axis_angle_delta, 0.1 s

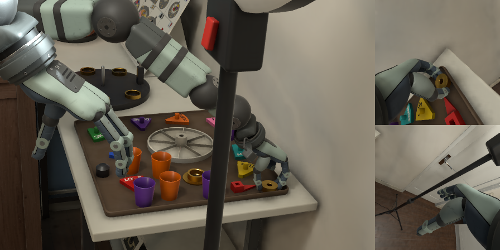R 425 -367 356, 0 0 -100, 100 0 0, 81, tips 13 -10 103, 18 89 104, 3 90 105, -11 90 102. L 692 178 18, 0 0 -100, -90 -44 0, 29, tips 13 -19 104, 20 -61 105, 6 -60 105, -9 -35 49. Base. Camera 583 -974 707, -6 90 -44, 99 9 6

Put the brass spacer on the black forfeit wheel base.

right position: 0.0 0.0 0.0
left position: 0.0 0.1 1.1; gripper: 1.4; thumb: 0.1 -1.3 -0.3; index: -0.1 0.8 -0.2; middle: 0.0 0.7 -0.2; ring: 0.0 -0.1 -0.2
base: 0.0 0.0 0.0
